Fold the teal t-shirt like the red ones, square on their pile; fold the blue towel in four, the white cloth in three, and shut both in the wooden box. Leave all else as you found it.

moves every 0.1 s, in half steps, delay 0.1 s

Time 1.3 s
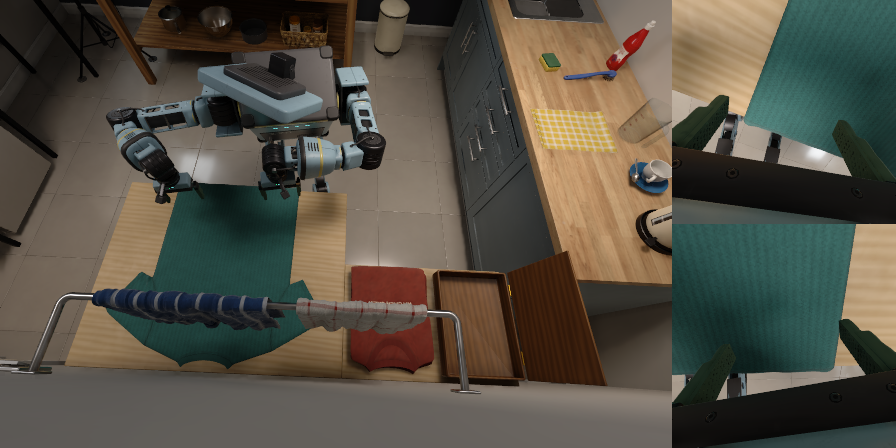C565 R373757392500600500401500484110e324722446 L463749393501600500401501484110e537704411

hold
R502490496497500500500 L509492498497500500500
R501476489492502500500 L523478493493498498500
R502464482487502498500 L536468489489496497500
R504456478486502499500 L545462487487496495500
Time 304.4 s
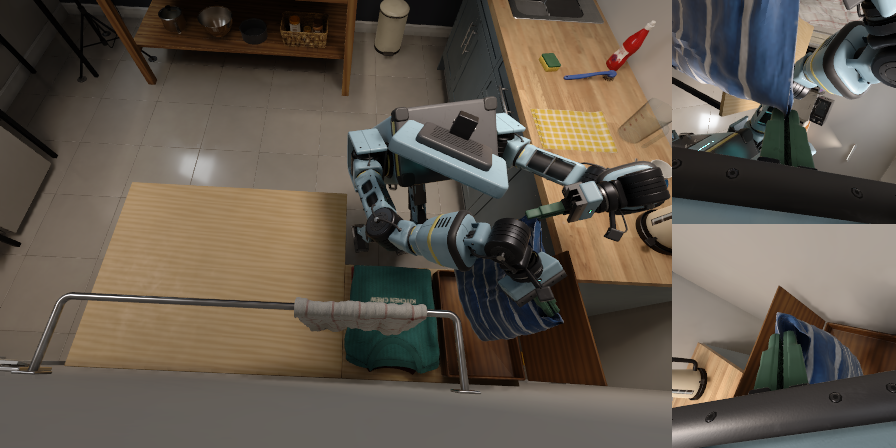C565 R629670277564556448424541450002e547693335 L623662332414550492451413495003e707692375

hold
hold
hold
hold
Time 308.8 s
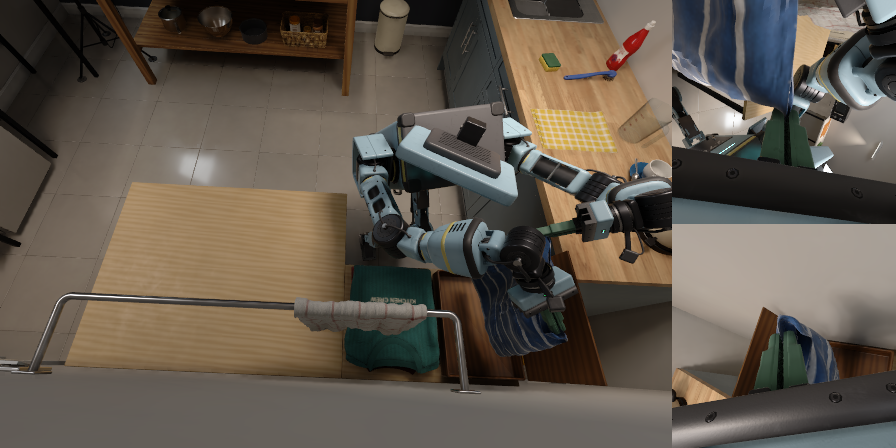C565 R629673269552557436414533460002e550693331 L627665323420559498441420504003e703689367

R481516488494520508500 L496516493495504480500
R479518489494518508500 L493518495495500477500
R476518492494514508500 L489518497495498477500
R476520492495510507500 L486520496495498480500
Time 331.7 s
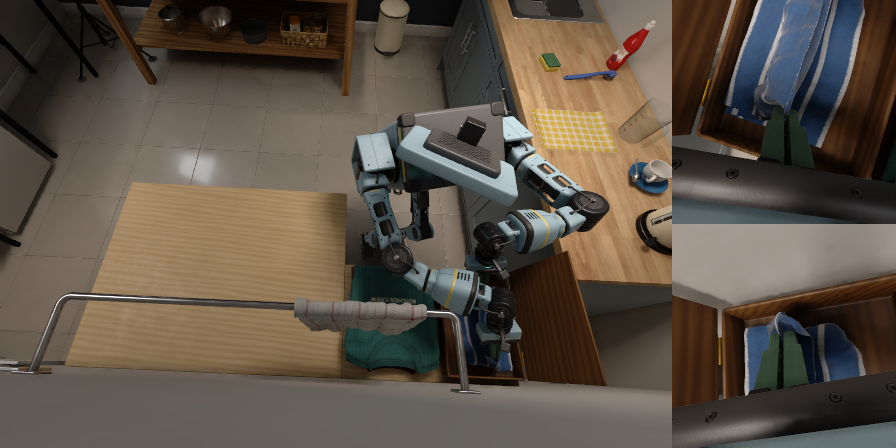C565 R636760258517579441402516494002e561732327 L634756314521587455402521494003e698703359

R477524505502508511500 L463530504
R477522505504508510500 L466530504501500501500e469508487
R479522503502508509500 L467528503
R479520503501506510500 L469526501501502501500
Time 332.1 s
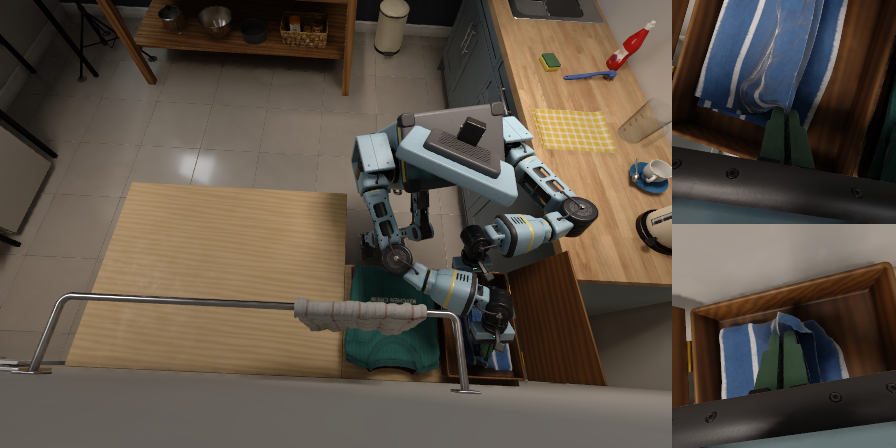C565 R631766259507581442400509500002e560733327 L626763315520588456402520495003e691706356

R481518503501506510500 L472526501501502501500
R483518505501506507500 L476524503503500500500
R486516505500506506500e494500500 L479522503503500500500
R486512502500504506500 L483518502501500501500
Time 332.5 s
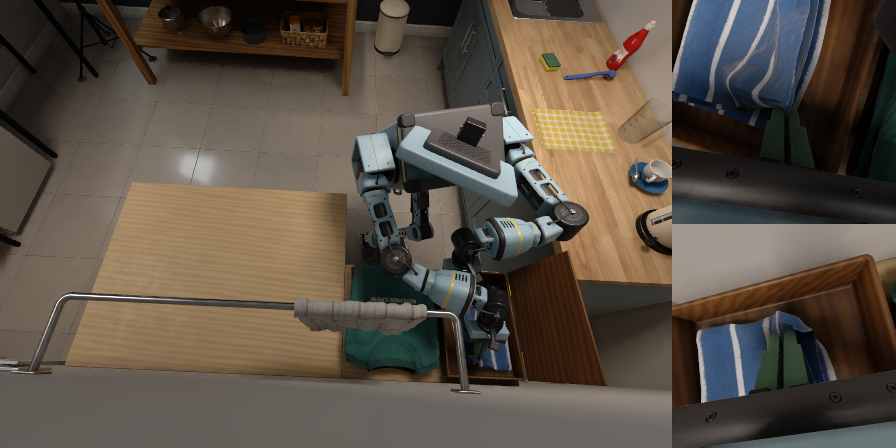C565 R627770260500582443400503504002e560734327 L620768315520588457402520496003e686709353

R493506501 L490510501
hold
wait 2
L499500501
R500502500 L499502501
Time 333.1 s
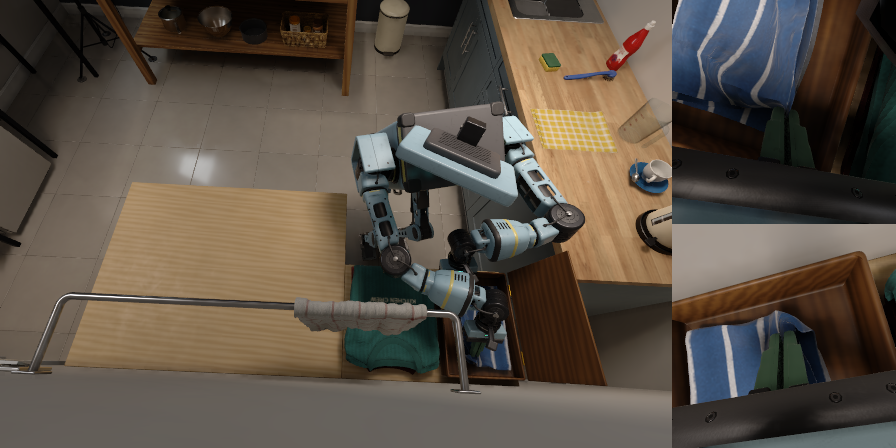C565 R626771260497582442400500506002e559734327 L618770316519589458402519496003e684710353

R501506501 L499506501
R501510501 L500512503
R501514501 L501516504
R501514501 L501518504500502497500
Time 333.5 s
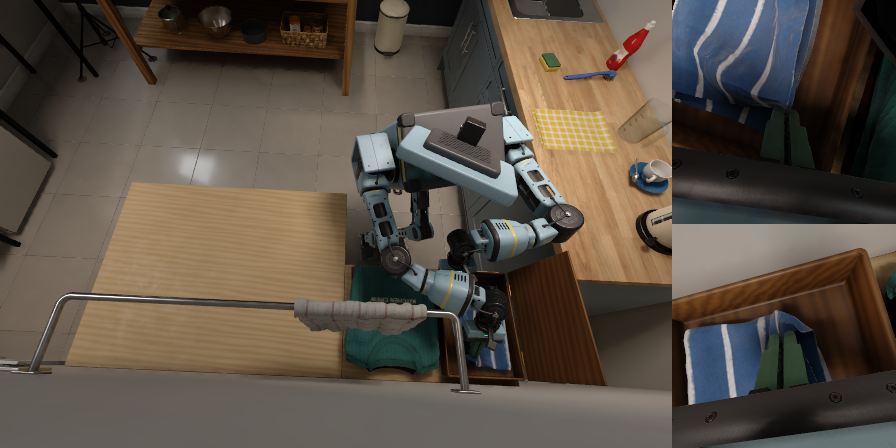C565 R626772261497582442400500506002e559735327 L618771316519589458402519496003e684711352

R501514501 L501518504
R501514501501500501500 L500516506
R501514501 L498514504
R501510501 L500510503
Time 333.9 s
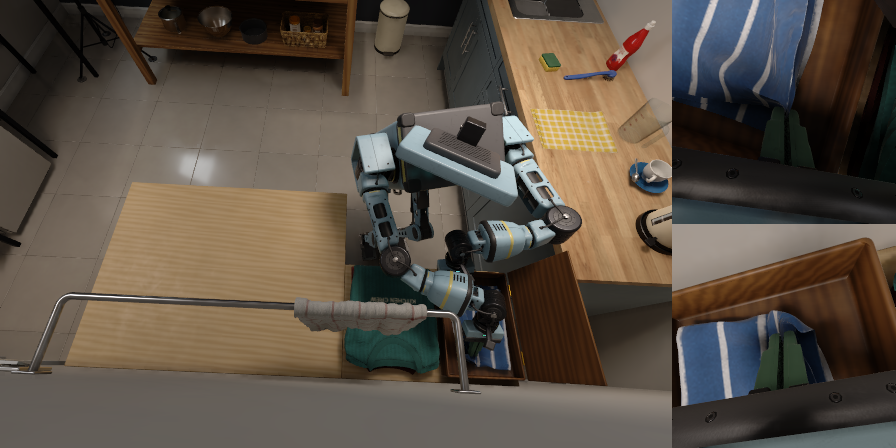C565 R626775261497582443400500506002e559736327 L618775317520588457402520497003e683713352

hold
R500502500
L500500500
hold
R500500500500500500524 L500500500500500500515
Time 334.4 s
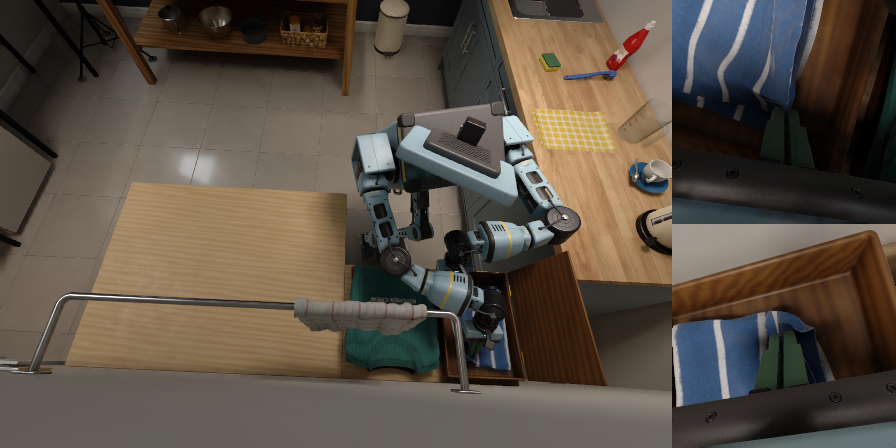C565 R626776261497582443400500506002e560737327 L618776317520588457402520497003e683714352

hold
hold
hold
hold
